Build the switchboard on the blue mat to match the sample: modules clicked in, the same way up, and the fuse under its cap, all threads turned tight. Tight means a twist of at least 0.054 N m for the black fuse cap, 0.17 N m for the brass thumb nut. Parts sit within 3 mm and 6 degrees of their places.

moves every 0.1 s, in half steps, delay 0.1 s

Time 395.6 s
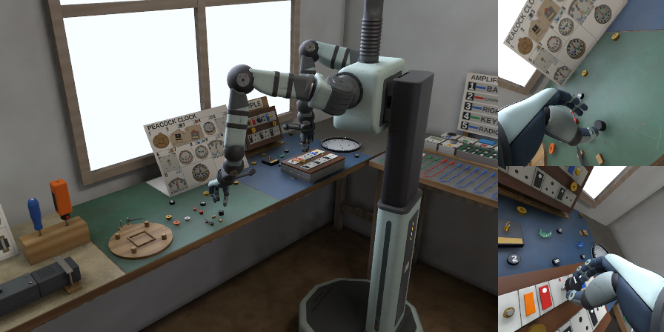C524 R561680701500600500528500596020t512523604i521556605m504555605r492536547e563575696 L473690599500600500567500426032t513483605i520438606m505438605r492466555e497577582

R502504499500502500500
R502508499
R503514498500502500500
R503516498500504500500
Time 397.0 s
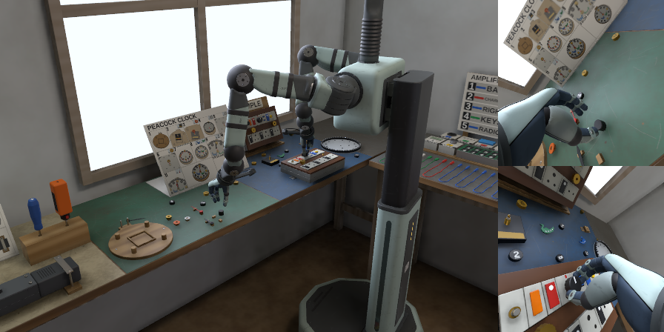C524 R561686700501600500530500595020t513523604i521556605m506555605r492536547e562581695 L472690599500600500567500426032t513483605i520438606m505438605r492466555e497577582

R502506499
Rt501518494m499491496
hold
hold
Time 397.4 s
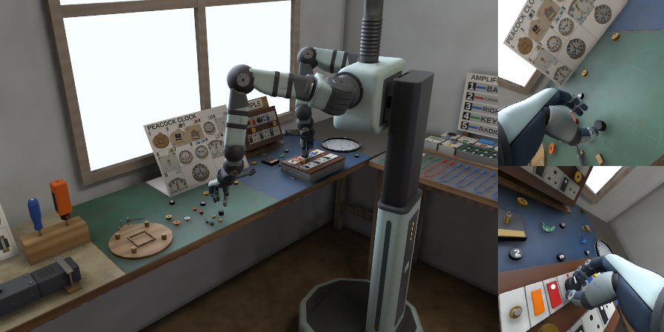C524 R561687700501600500530499595020t513523604i521556605m505555605r492536547e561581694 L473690599500600500567500426032t513483605i520438606m505438605r492466555e497577582

R503502501499496503500t502520493i498489497m500490496
R503502501499494503500t502522492i498488496
R502504499500492500500
R502506499500492500500
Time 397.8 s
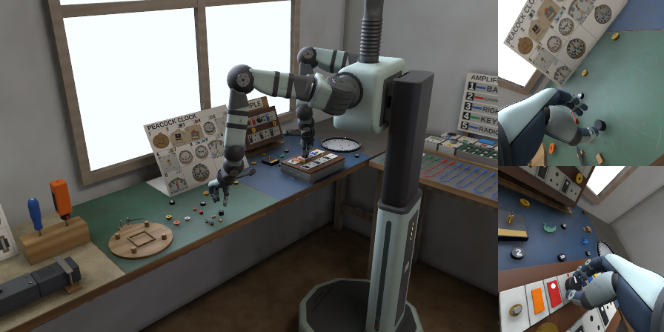C524 R561687700500600500527500596020t513523604i521556605m505555605r492536547e561581694 L473690599500600500568500426032t513483605i520438606m505438605r492466555e497577582

R502506499t502522492m500489496
R503506501t502523492
Rt502524491i497487496
R502502499
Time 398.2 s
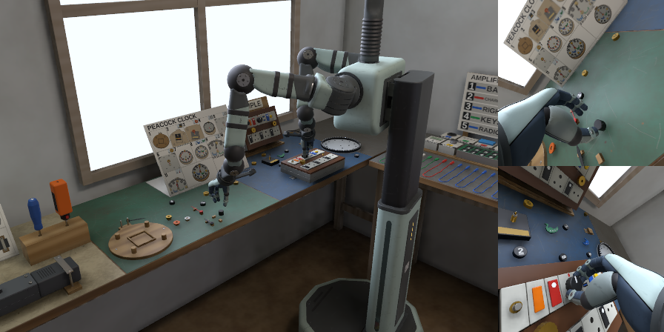C524 R561688700500600501525500597020t513523604i520556605m506555605r492536547e561582694 L473690599500600500568500426032t513483605i520438606m505438605r492466555e496577582

R502500499
R503498501t502518494i499491497m499491497
R504498499500498500500t500506498i500497499m500497499
Rt500499500i501500500m501500500
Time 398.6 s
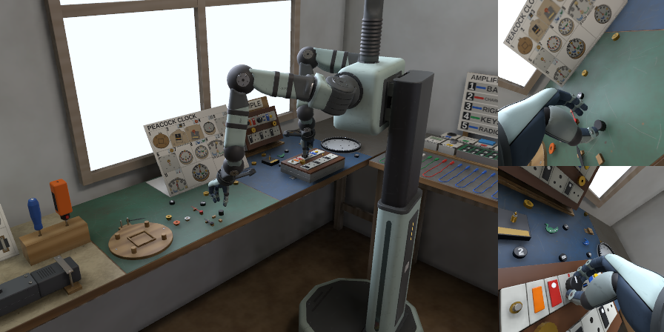C524 R561687700500600500524500597021t513523604i520557605m505555605r492536547e561581694 L472690600500600500567500426032t513483605i520438606m505438605r492466555e497577582

R502500499m501501500
Ri499500500m500501500
Rt500499500i499501500
Rt500498500i499503500m500503500
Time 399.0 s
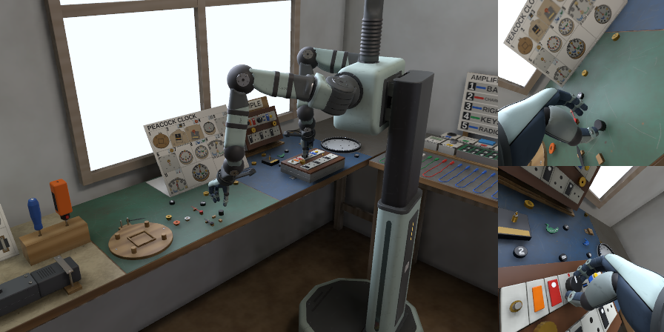C524 R561687700500600501524499597025t513521604i520558605m506558605r492536547e561581694 L473690599500600500567500426032t513483605i520438606m505438605r492466555e497577582

Rt500495500i500505500m500505500r500499502
Rt500496500i500505500m500505500r500499504
Ri500502500m499503500r500500505
R504498502i500499500m499500500r500499505
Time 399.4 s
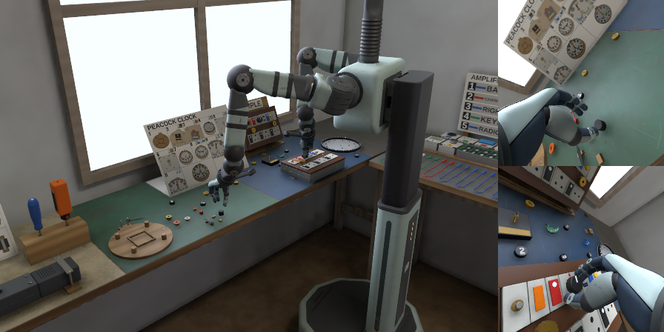C524 R561688700500600500524500597034t512517604i520563605m506563605r492535550e561581694 L472690599500600500568500426032t513483605i520438606m505438605r492466555e497577582

R504490502r500499504
R502480503i500499500r500499503
R502478503
R502482503r500500501
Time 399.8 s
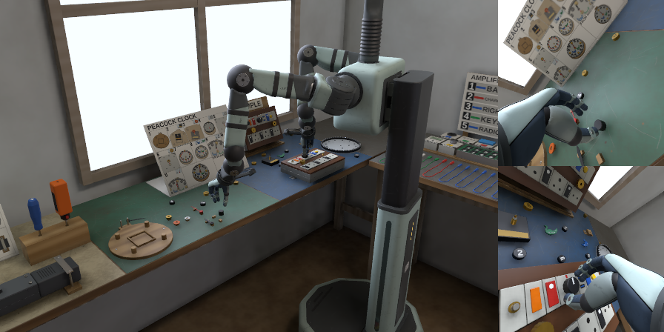C524 R561685701500600500524500597033t512517604i520562605m505562605r492534554e562579694 L472690599500600500568500426032t513483605i520438606m505438605r492466555e497577582

Rr500500501
hold
hold
Rt500503500i500497500m500496500
Rt500507500i500493500m500493500
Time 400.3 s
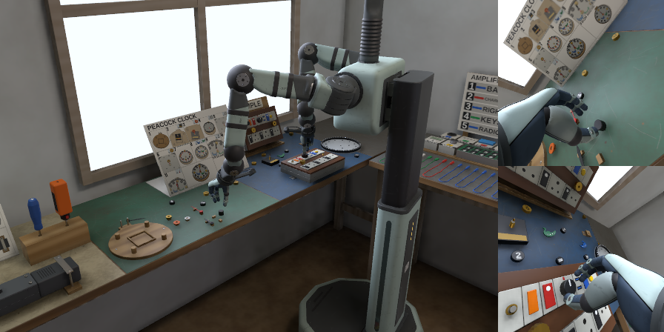C524 R561683701500600500524500597032t513517604i520561605m505561605r492534555e562578694 L472690599500600500567500426032t513483605i520438606m505438605r492466555e497577582

Rt500510500i500490500m500490500
Rt500511500i500489500m500490500
Rt500504500i500495500m500495500
Rt500503500i500496500m500496500
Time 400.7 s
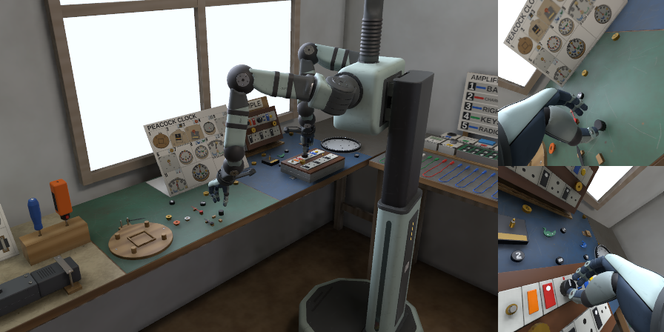C524 R561683701500600500524500597010t513528604i520550605m505550606r492534555e562578694 L473690599500600500567500426032t513483605i520438606m505438605r492466555e497577582

Rt500502499i500498499m500498499
Rt501513496i499493498m500493497r500500499
Rt500501500i500499500m500499500r500499500
Rt500504499i500498499m500498499r500500499
Rt501512495i499494497m500494497r500500498
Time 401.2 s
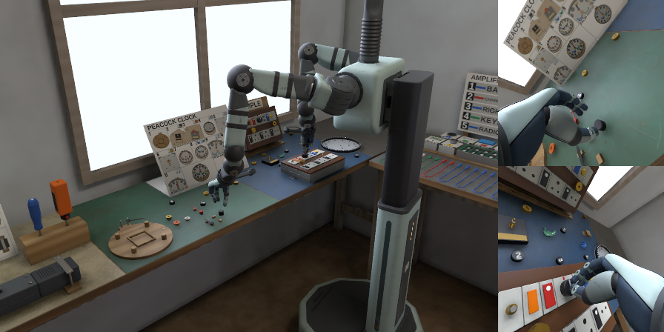C524 R561683701500600500524500597000t513533603i519546605m505546604r492534555e562578694 L473690599500600500567500426032t513483605i520438606m505438605r492466555e497577582

Rt500497501i500502501m500502501r500500501
R503500501t501503499i500499500m500499500r499500500
R503504501t500494503i501503502m500504502r500500501
R503510501r500500501
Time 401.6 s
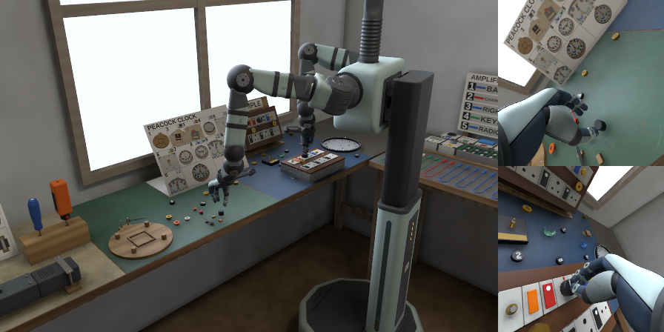C524 R561684701500600501524500597000t513536602i519545604m505545604r491534555e562578694 L473690599500600500567500426032t513483605i520438606m505438605r492466555e497577582

R503514501
R503516498
R503520498t499497501i500503501m500502501
R502520499497500499500t499496501
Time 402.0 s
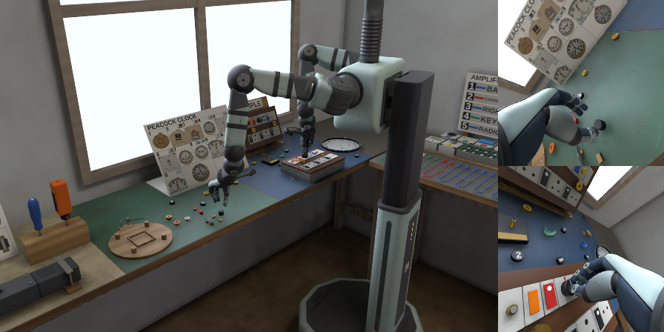C524 R561684701499600501524499597001t513533604i520546605m505547605r491534556e562579694 L473690599500600500568500426032t513483605i520438606m505438605r492466555e496577582

Rt499495501i500503500
Ri500504500
Rt500494501m501502501
Ri501504501
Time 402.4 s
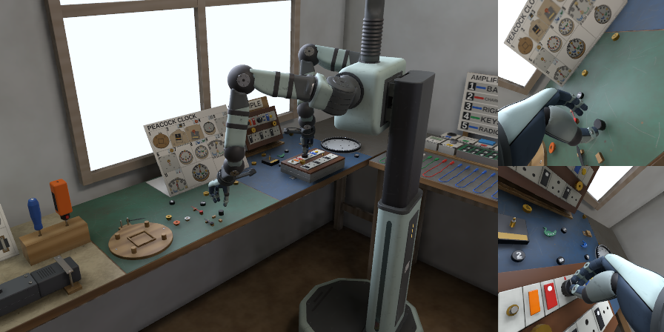C524 R561685701500600501524499597002t513533603i519547604m505547604r491534556e562579695 L473690599500600500567500426032t513483605i520438606m505438605r492466555e496577582

Rt500493501m501503501 L501498502
Rt501500500i500502500m500500501r500500499
R503514498t501508498i500498499m499497499r500500498
R503502498t502516494i499494498m499493497r500500497 L502500499
R503486498t503525488i498489496m499489494
R503462501t502518491i498491497m500492496r500500498
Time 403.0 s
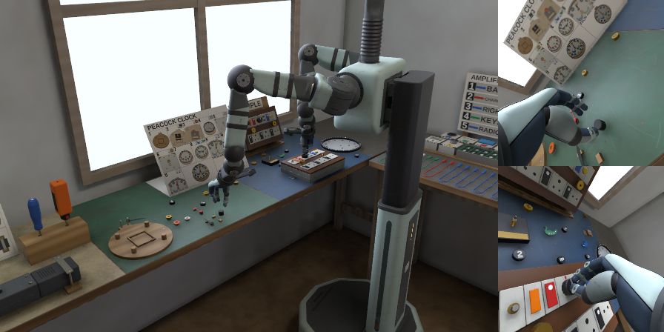C524 R561685701500600500524500597000t513539601i519546604m505543603r491534553e562578695 L472691599500600500568500426032t513483605i520438606m505438605r492466555e496577581

R504450499t499490504i501502502m501505503r500500502
R504458499r500500503 L506496498
R504474499
R503488501
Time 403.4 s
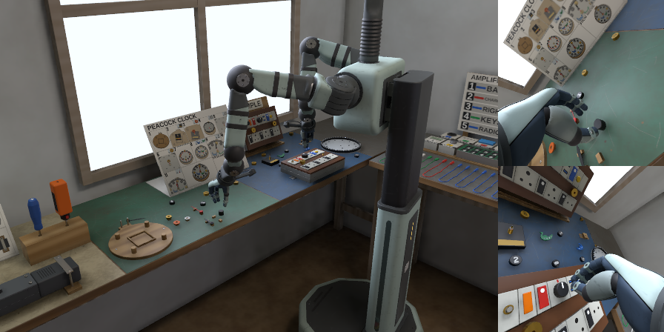C524 R561676701500600500524500597001t513534604i520548606m506547605r491534555e564570695 L473690599500600500568500426032t513483605i520438606m505438605r492466555e497577581

Rm500501500
hold
hold
L503506501
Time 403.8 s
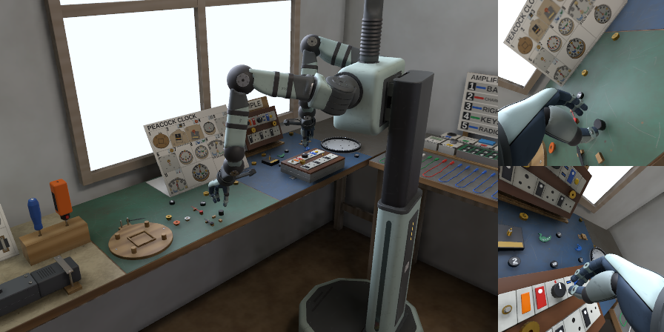C524 R561675701500600500524500597004t512531605i520548606m506548605r491534555e564570695 L473691599500600500567500426032t513483605i520438606m505438605r492466555e497577581

L502516499
L502530499
L502538499
L502532499
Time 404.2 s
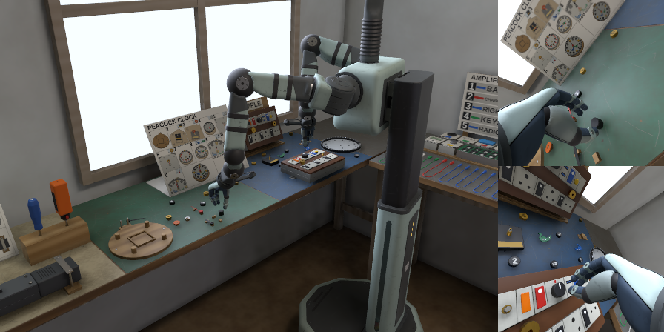C524 R561675701500600500524500597004t512531605i520548606m506548605r491534555e564570695 L473695599500600500567500426032t513483605i520438606m505438605r492466555e495583581

L503520501
L504510499
hold
hold
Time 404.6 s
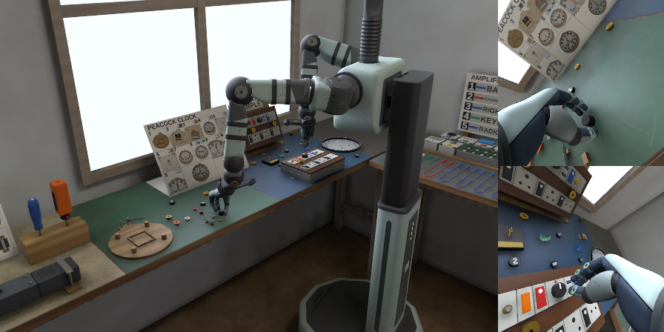C524 R561675701500600500524500597004t512531605i520548606m506548605r491534555e564570695 L473700599500600500568500426032t513483605i520438606m505438605r492466555e495586581

Lt500498500i500503500m500502500
Lt500495500i500507500m500505500
Lt500492500i500510500m500508500
Lt500490500i500507500m500510500
Lt500496500i500506499m500505500
